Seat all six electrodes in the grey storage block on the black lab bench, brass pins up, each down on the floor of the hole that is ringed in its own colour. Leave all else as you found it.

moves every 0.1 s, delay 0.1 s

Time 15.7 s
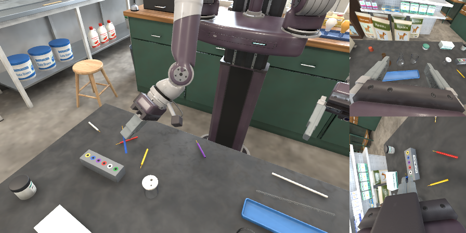C540 R458605350433566467530565570005e507510407 L572575313446549432423504563094e605490392

R481498501509486508500
R481499501510487508500
R482499500510486509500
R482499500510486509500
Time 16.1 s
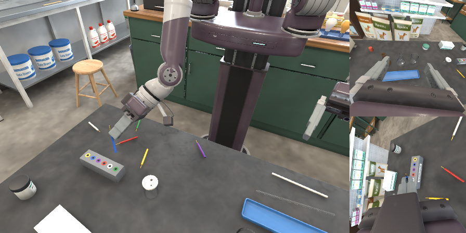C540 R449605349432563463506556583005e501511408 L572575313446549432423504563094e605490392

R483500501510486509500
R484501500510486508500
R485502500510487508500
R485502500510487509500
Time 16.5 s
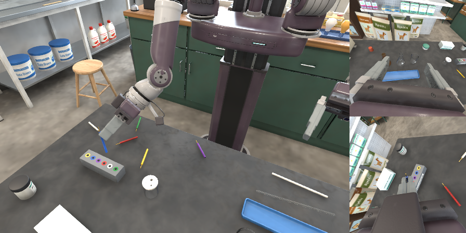C540 R442605349432560458482542589005e496513409 L572575313446549432423504563094e605490392

R487502500510486509500
R488502499510486508500
R489503499510486508500
R490504499510486509500
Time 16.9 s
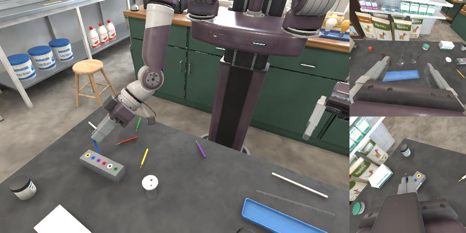C540 R437607348433558454460524588005e492515410 L572575313446549432423504563094e605490392

R492505499510486509500
R493505498509487508500
R495504498508489507500
R497503499506491505500
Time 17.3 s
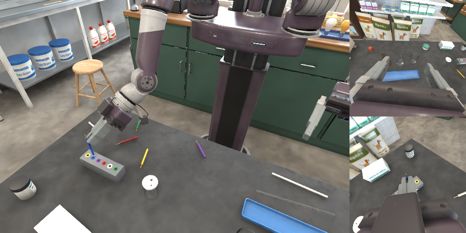C540 R433609347435557449442506581005e489519411 L572575313446549432423504563094e605490392

R498501501503495503500
hold
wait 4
R501499500
hold
